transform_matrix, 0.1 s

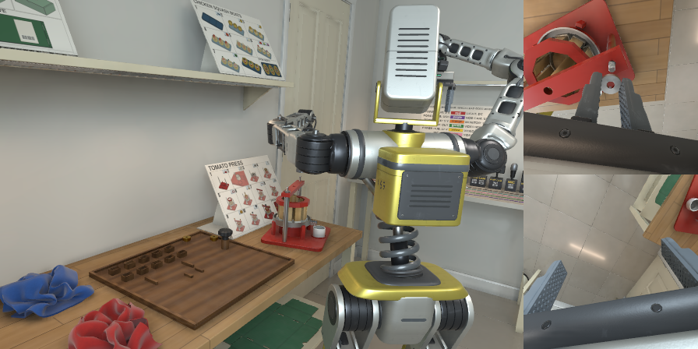R 378 -244 517, 0 0 -100, 0 100 0, 110. L 600 146 251, 0 0 -100, 50 -86 0, 21. Base. Camera -881 429 522, 98 -8 -20, -7 -100 4
right matrix: -1.000 0.000 0.001 0.378 0.000 1.000 0.000 -0.244 -0.001 0.000 -1.000 0.517; gripper: 0.110
left matrix: 0.865 0.502 0.005 0.600 0.502 -0.865 0.004 0.146 0.006 -0.001 -1.000 0.251; gripper: 0.021
base: 0.000 0.000 0.000

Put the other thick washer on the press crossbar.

left matrix: 0.865 0.502 0.005 0.602 0.502 -0.865 0.003 0.147 0.006 -0.001 -1.000 0.249; gripper: 0.013
